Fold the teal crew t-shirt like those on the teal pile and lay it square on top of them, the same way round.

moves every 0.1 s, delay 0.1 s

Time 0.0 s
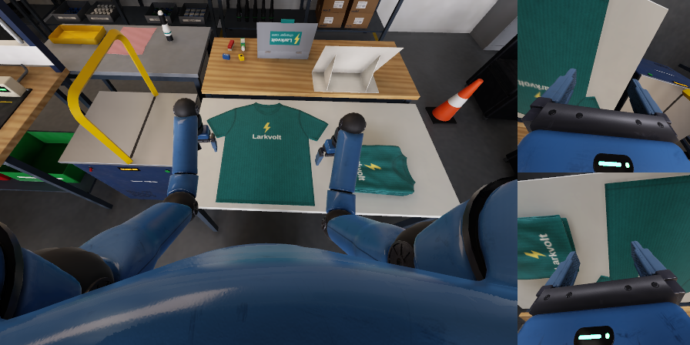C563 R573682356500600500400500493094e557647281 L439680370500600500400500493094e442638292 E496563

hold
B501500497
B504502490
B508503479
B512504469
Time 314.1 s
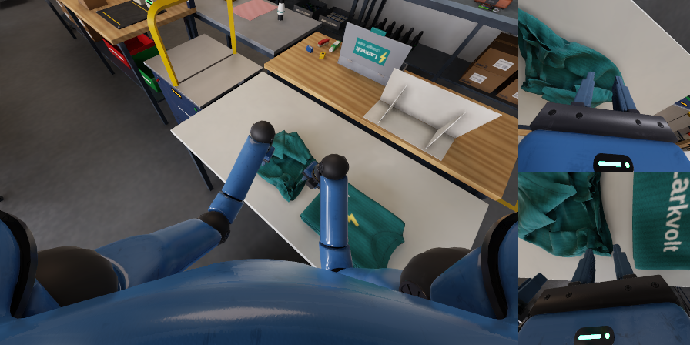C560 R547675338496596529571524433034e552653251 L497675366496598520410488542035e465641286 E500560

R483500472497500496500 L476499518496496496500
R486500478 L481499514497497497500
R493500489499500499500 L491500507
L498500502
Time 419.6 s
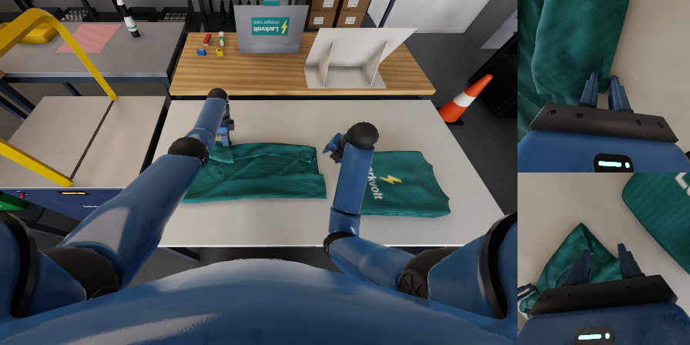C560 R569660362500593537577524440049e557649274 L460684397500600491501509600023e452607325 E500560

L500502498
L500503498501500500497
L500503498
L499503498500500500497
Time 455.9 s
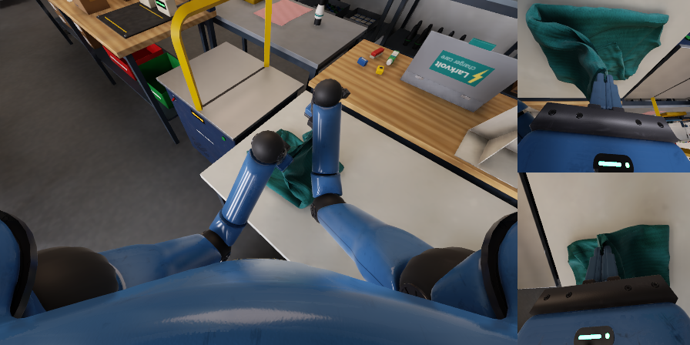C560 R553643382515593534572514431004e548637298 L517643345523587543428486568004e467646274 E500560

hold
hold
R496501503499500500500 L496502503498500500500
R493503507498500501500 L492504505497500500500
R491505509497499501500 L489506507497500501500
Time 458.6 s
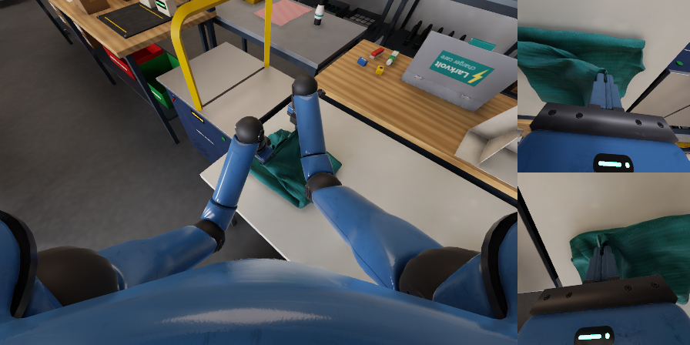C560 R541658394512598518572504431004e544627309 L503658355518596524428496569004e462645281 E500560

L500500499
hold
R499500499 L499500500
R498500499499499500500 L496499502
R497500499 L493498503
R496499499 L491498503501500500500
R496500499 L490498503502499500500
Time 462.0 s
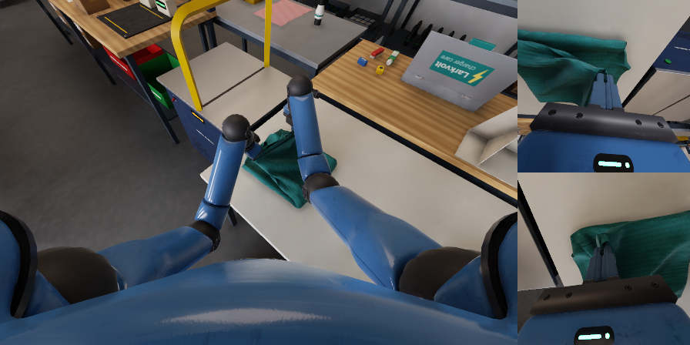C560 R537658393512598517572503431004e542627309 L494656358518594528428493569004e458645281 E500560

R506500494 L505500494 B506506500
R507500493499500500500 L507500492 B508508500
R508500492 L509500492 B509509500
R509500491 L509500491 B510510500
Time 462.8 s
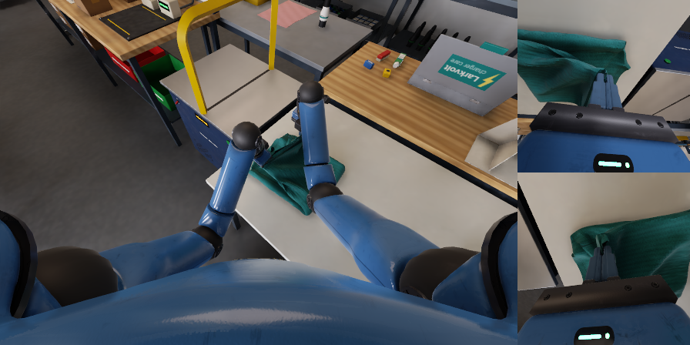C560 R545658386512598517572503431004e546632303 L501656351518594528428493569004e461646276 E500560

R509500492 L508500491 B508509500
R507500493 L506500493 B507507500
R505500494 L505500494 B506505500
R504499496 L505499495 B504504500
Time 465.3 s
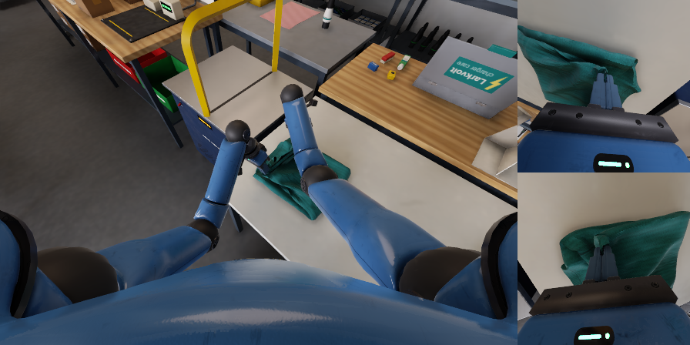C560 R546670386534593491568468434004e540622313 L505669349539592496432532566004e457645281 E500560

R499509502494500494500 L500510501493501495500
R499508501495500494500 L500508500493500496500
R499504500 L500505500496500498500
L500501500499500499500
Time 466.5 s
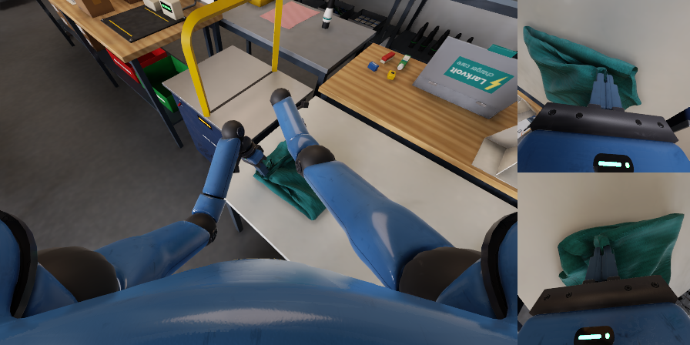C560 R544675388545587483564455438004e535611321 L504675350547587484436546561004e455644285 E500560

R497501503 L496502503
R498500502501499498500 L497501502499500499500
L498500501
R500500500
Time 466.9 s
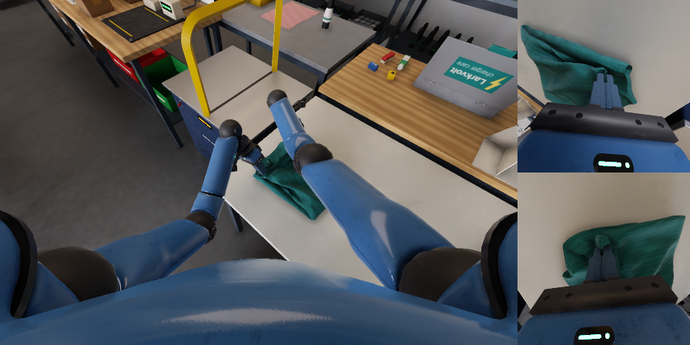C560 R543675389549586486564454439004e533610321 L503675352548586483436547561004e455643286 E500560

R500500500 L500500500
hold
hold
hold
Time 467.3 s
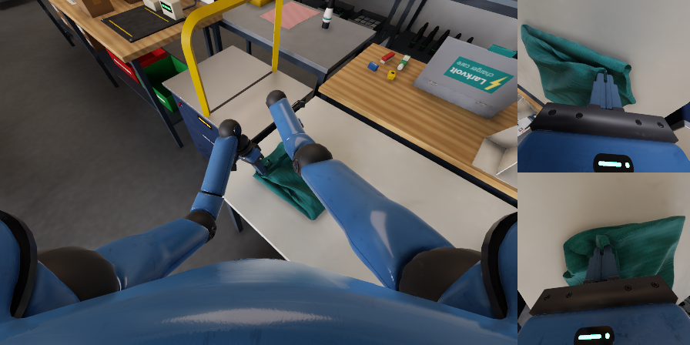C560 R543675389549586486564454439004e533610321 L503676352548586483436547561004e455643287 E500560

R500499500501500501527 L500499499500500501528
hold
hold
hold
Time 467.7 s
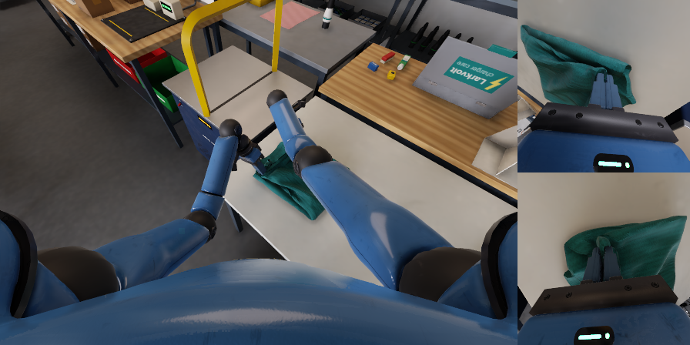C560 R543675390548587487564455438016e534611321 L503675352547587483436546561004e455643287 E500560

L500500500
hold
hold
R499498500 L500498500
R497494501501499500500 L497493502501500499500
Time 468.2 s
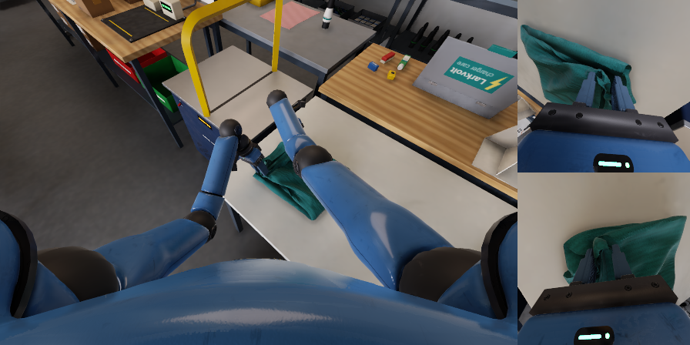C560 R543675389548587487564455438031e534611321 L503675352547587483436547561032e455643287 E500560

R495490502503499499500 L494488503502499499500
R493488502504499499500 L493486503503499499500
R492486502504499500500 L493486503503499499500
R493486501504499501500 L492485504505498499500
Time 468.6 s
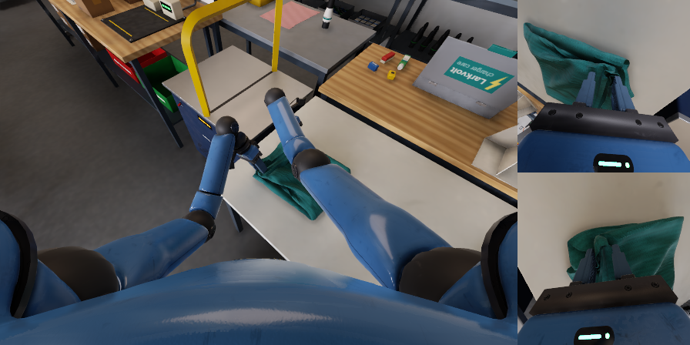C560 R541671390549587491565457437031e533613319 L501671353548586486436546562032e454643287 E500560

R493486502506499502500 L492485505508498500500
R492486502508500503500 L491485504510500502500
R492486501509501504500 L491485504512501503500
R492487499509502505500 L490488503512502504500
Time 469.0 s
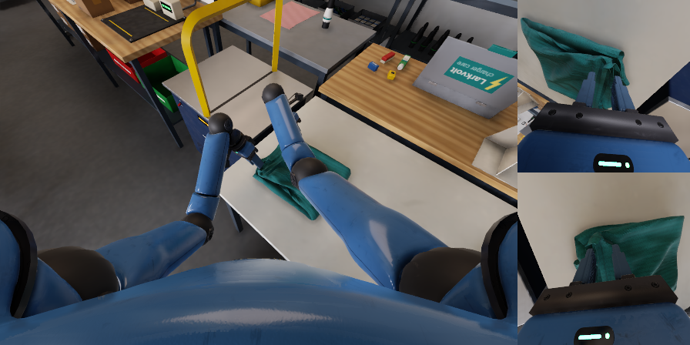C560 R538665391546589500567465434031e532618315 L497665355548588497435538565032e453644285 E500560

R493489497509503506500 L489490503511503506500
R494491495509504507500 L488491503510504507500
R494492493508505507500 L486492503509505507500
R494493490508506507500 L484493502509506507500
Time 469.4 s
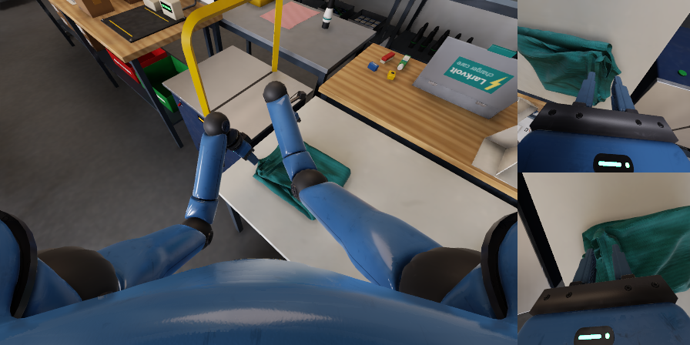C560 R534660390538592511566481428031e534625309 L492660357541591510435521573032e453645282 E500560

R494493488508507507500 L482494501510507508500
R493493486508508508500 L481494500510508509500
R493494485509509508500 L481494500510509509500
R494495484508510508500 L481495500510509509500
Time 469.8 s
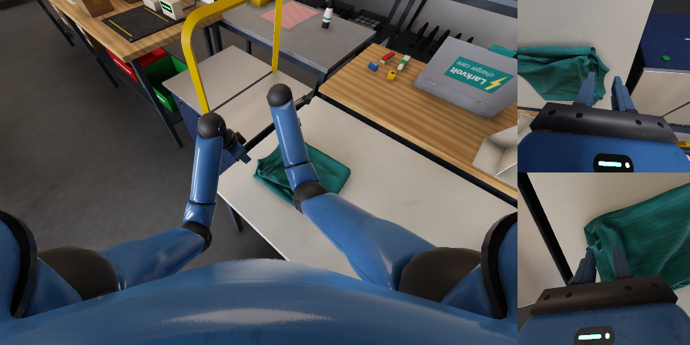C560 R532657385529594519559498420031e535631303 L484657357532593520442502582032e452646280 E500560

R493496484507510508500 L480495500509509509500
R493496484507510508500 L480496500508509509500
R493497484507510508500 L480497500508509508500
R494498485507510507500 L481498499507509508500
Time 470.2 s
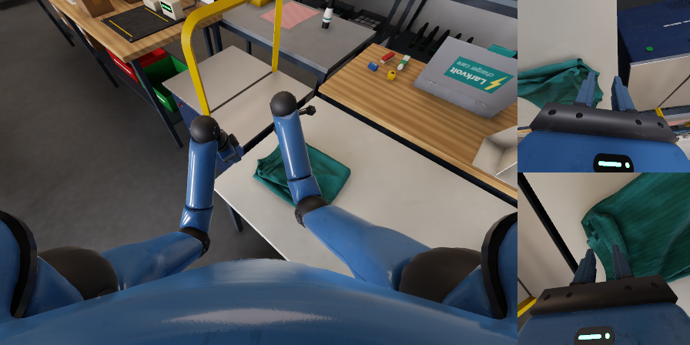C560 R528655378521594527545515412031e537637295 L475655357523593530456483588032e450648277 E500560

R494499486506510507500 L482498499506509508500
R494499486505509508500 L482499500505508508500
R494499486504508508500 L482499500505508508500
R494499486504508507500 L482499499504508509500
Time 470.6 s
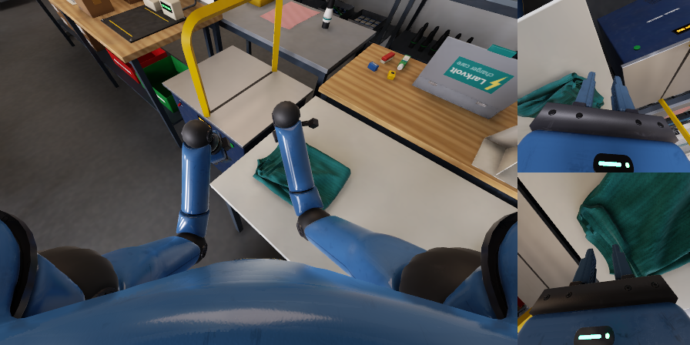C560 R526654372514593533529528409031e538642288 L467654357516592536471470591032e448649274 E500560

R494499487503508507500 L483499499503507509500
R495499487503508508500 L484499499503507508500
R495499487502508508500 L484499499503508508500
R495500488502507507500 L484499499502507508500
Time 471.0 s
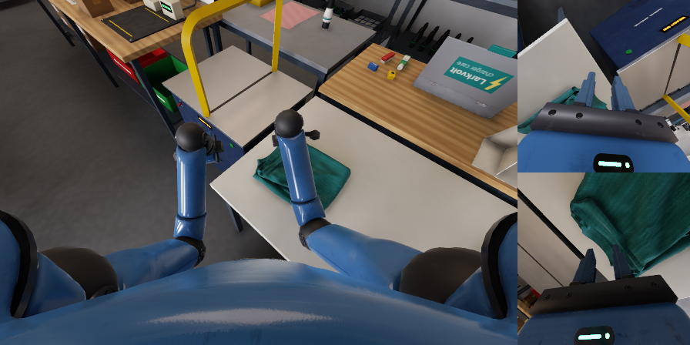C560 R523654365508592537514536408031e540645282 L459654357509591540486462591032e447650271 E500560

R496500489502506506500 L485499499501506507500
R496500489501506506500 L486500499501506506500
R496500490501506506500 L488500499501506506500
R498499494 L493500499
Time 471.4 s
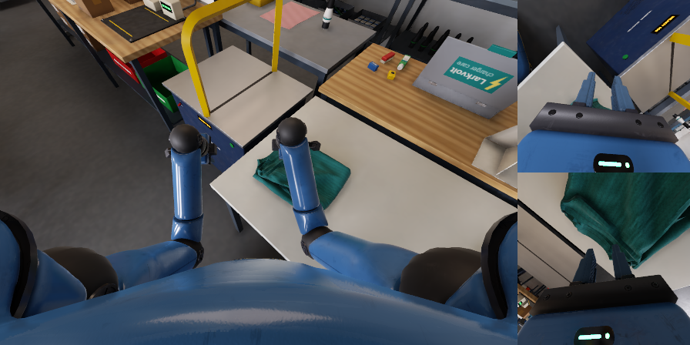C560 R521654360502592539501539408031e541647277 L452654357503591541500459591032e446650270 E500560

R499499498500501501500
hold
hold
L500499500
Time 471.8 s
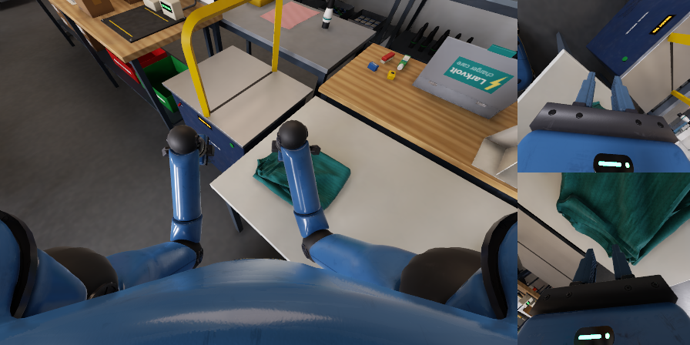C560 R520653359501592540496540408031e541648275 L451654356501591542504458591032e446650270 E500560

B499501497
B498503490
R500500499 B498505483
B497507477
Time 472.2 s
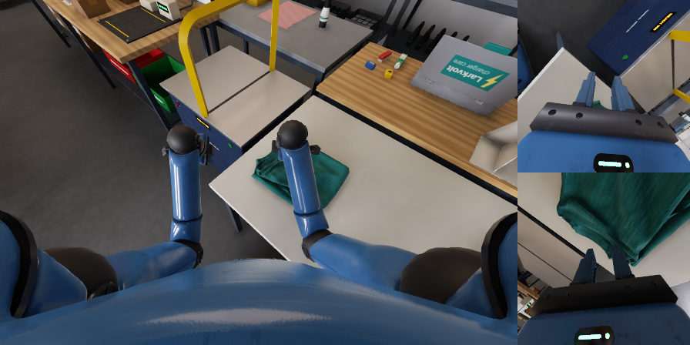C560 R520653359501592540496540408031e541648276 L451653356501591542504458591032e446650270 E500560

B496509470
B494511464
B494512458
B493514452
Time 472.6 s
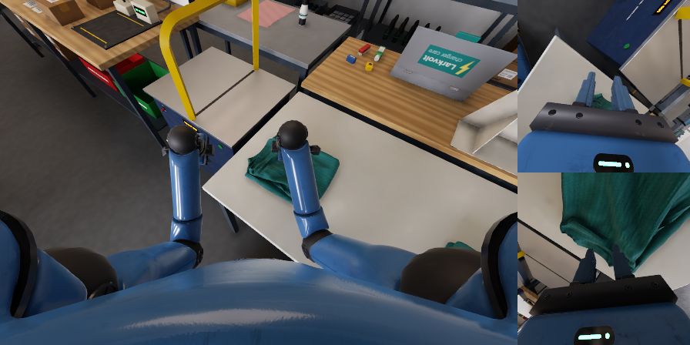C560 R520654359501592540496540408031e541648276 L451653356501591541504458591032e446650269 E500560

B493516446
B492517442
B491518437
B490520433
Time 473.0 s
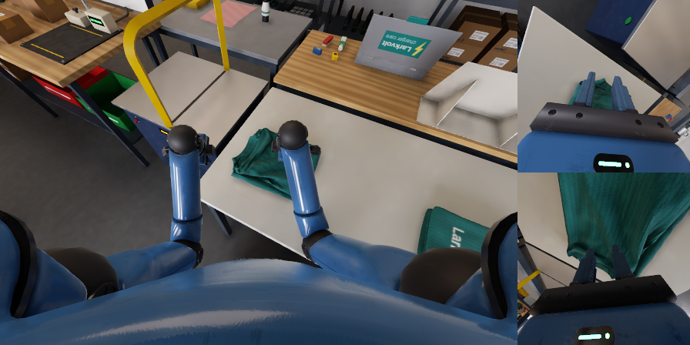C560 R520654359501592540496540408031e541648277 L451653356501591542504458591032e446650269 E500560

B490522429
B490522426
B490523423
B490524421
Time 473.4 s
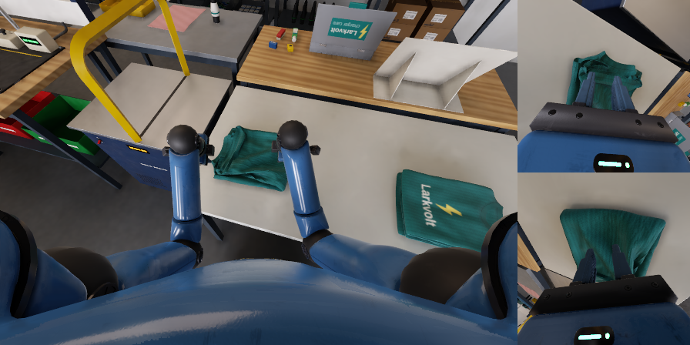C560 R520653359501592540496540408031e541648278 L451653357501591542504458591032e446650269 E500560

B490524419
B489524418
B489525418
B489525418
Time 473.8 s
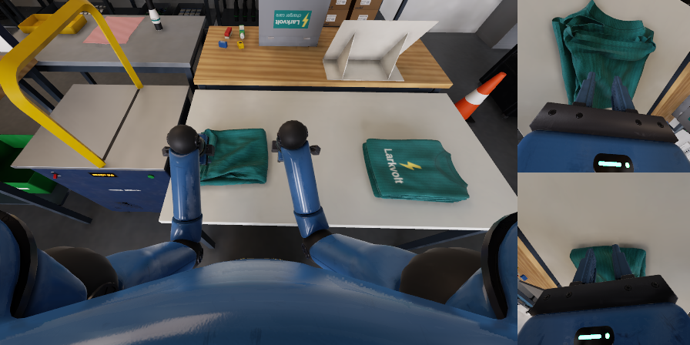C560 R520654359501592540496540408031e541648277 L451653356501591541504459591032e446650269 E500560

B489524419
B489524420
B490524421
B490523423
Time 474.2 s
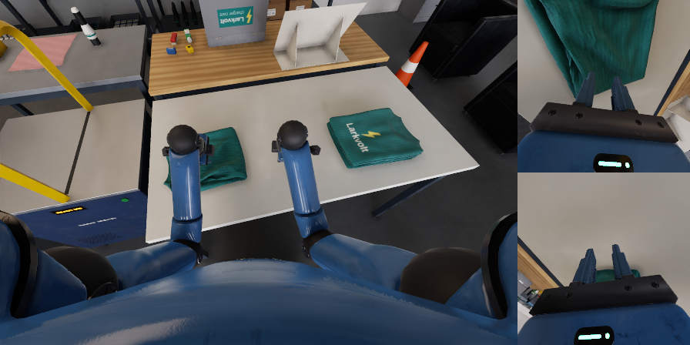C560 R520654359501592540496540408031e541648277 L451653357501591542504458591032e446650269 E500560

B490521427
B490520430
L500500500 B491520434
B492519438
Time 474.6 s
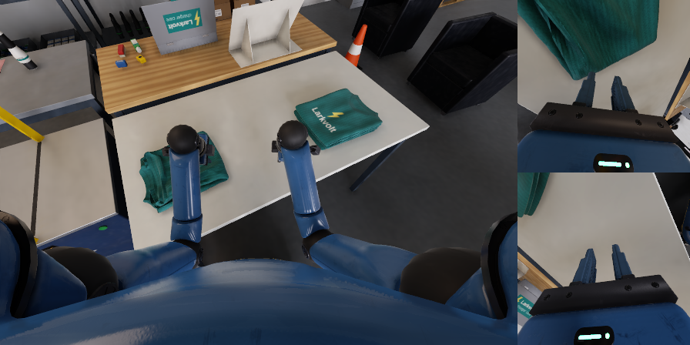C560 R520654359501592540496540408031e541648277 L451653357501591542504458591032e446650269 E500560

B492517443
B493515448
B493514454
B494512460
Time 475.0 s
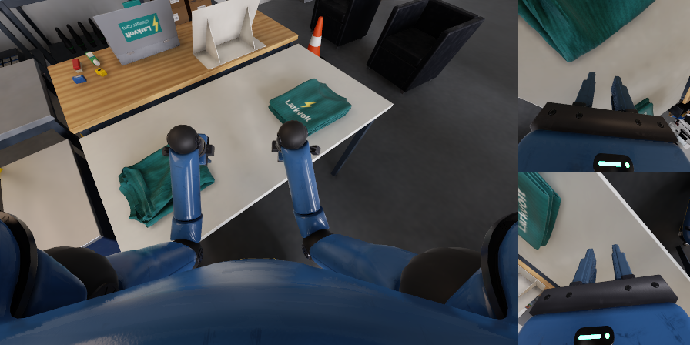C560 R521654359501592540496540408031e542648277 L451654357501591542504458591032e446650269 E500560

B495510465
B496508472
B497506479
B498504485
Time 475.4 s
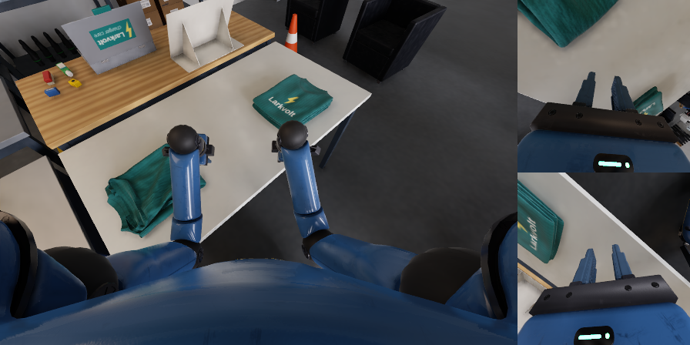C560 R520654359501592540496540408031e542648276 L451653357501591542504458591032e446650270 E500560

B499502491
hold
hold
hold
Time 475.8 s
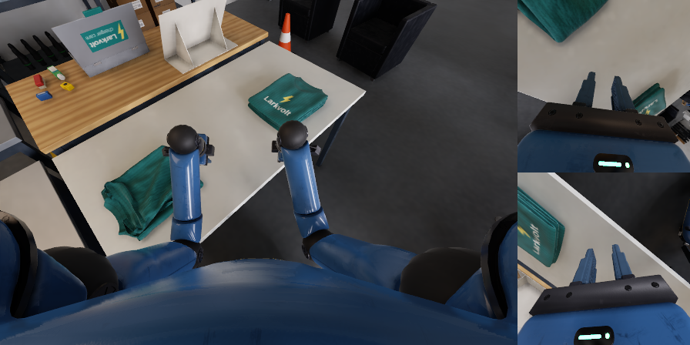C560 R520654359501592540496540408031e541648275 L451654357501591542504458591032e446650270 E500560

R491500497499501502529 L494500503499501501528
R481500495498502504500 L487500507498503502500
R477500495497503504500 L484500509497504503500
R476500494497503505500 L484500510497504503500
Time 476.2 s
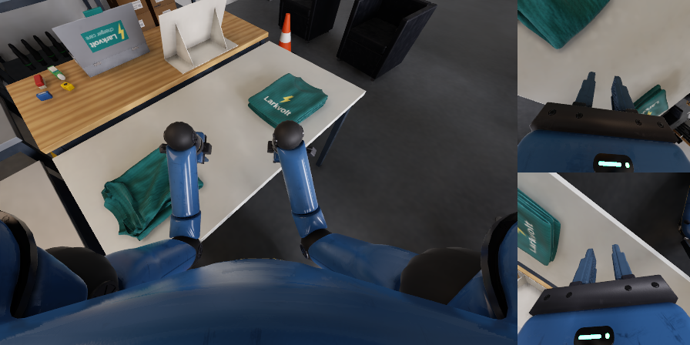C560 R515654357498593538493538408031e540648276 L447654359501592540508461592034e445650272 E500560

R475501494497503505500 L484500510497504503500
R473501494497504505500 L483500509497504503500
R473501493496504506500 L482500509496504504500
R472501493496504506500 L481501510496505504500
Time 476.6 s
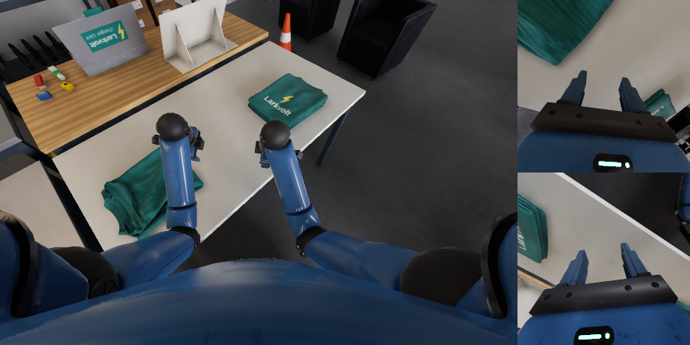C560 R504654355493594534485532407060e537646277 L439654363498594535515466593060e443648278 E500560

R471501494496505506500 L481501511496506504500
R470502494496506506500 L481501510496506504500
R470502494496506505500 L481501510495506504500
R470502494496506505500 L481502510495506504500
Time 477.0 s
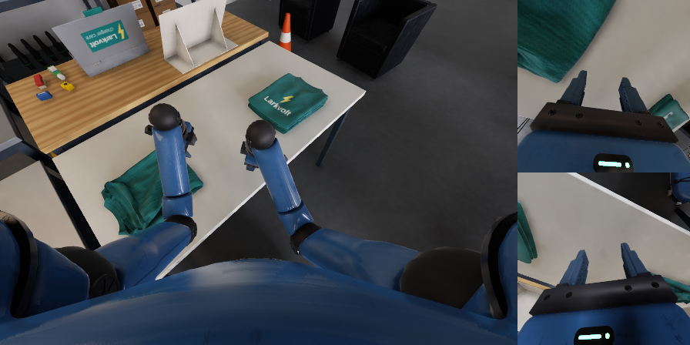C560 R491655352487595528475524406060e533645279 L431655367496596529526473593060e441645285 E500560

R470502493495506506500 L481502510496507504500
R469502493495506506500 L480502510495507504500
R469503494495506505500 L480502510495507504500
R470504495495507505500 L481502510495507504500
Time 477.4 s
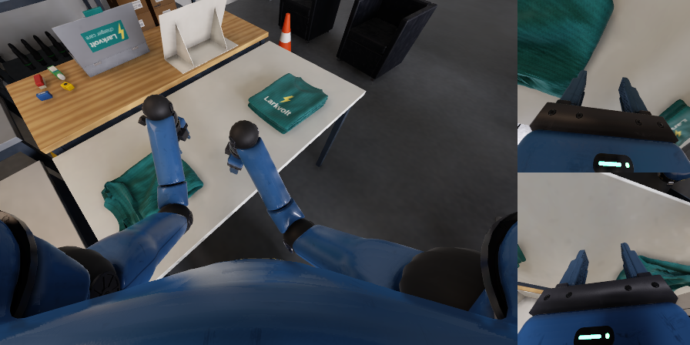C560 R477656349482596523464515408060e527643281 L422656372493597521537483591060e437641291 E500560

R470503495495508505500 L481502509494507504500
R471503495494507505500 L482502508494507504500
R471504495494507504500 L482503508494508504500
R471505495494508504500 L482504508494508504500
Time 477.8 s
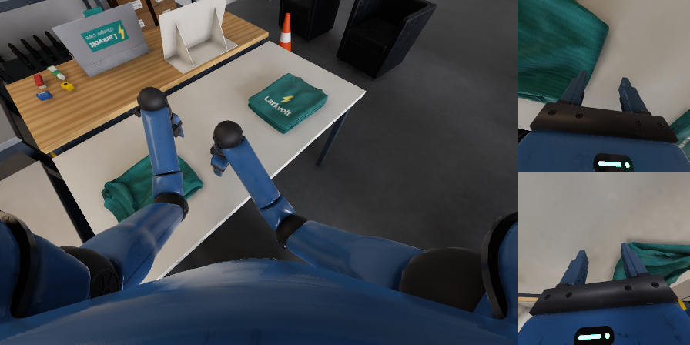C560 R464658347478596517453505412060e522640283 L414657376489598513548494588060e434636298 E500560

R472504496494508503500 L483505508494508503500
R474505496494508503500 L484506507494508503500
R475505496494508503500 L484506506494508503500
R475505497494508502500 L485506506494508503500
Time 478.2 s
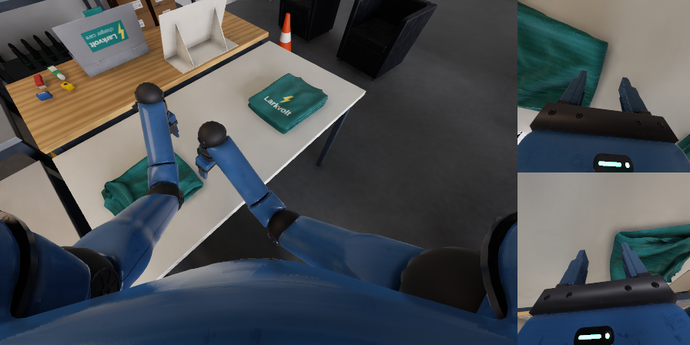C560 R451661345475596511442494419060e516636285 L406660380485599505559505581060e432632303 E500560

R476505497494508502500 L486505506494507503500
R477504497495507502500 L487506505494507502500
R479504497495507501500 L488506506495507502500
R482504498495506501500 L489505505496506502500
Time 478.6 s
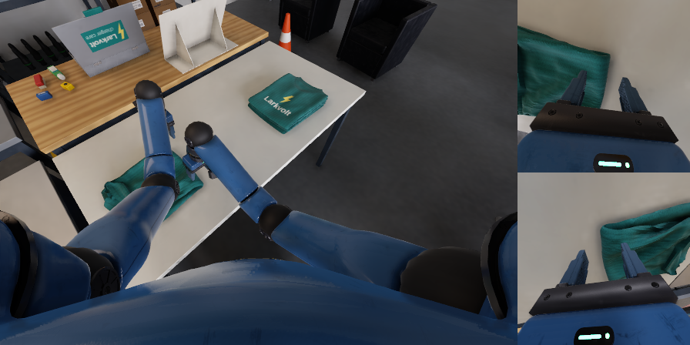C560 R440663344474596505433486427060e511632287 L400663382482598498567514573060e429627308 E500560

R490502499 L493502502497503501500
R497500499
R500499499500501500500
hold
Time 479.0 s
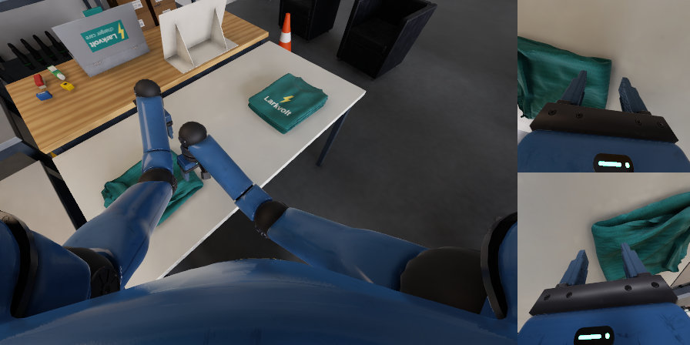C560 R437664343474596503430483431060e508629288 L398664383480598495570518569060e428624311 E500560

hold
hold
hold
R499503500499499499497 L499504498
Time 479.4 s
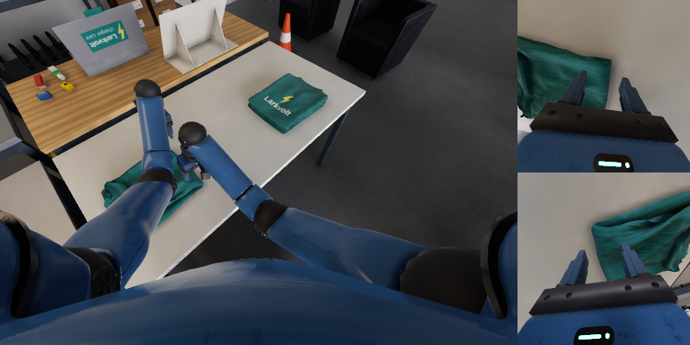C560 R437664343474596503430483431060e508629288 L398664383480598495570518569060e428624311 E500560

R498507500498499498500 L497507496
R497509499498499498500 L496509495499500499500
R497510499498499498500 L497510496
R497510499497499498500 L497511496499500499500
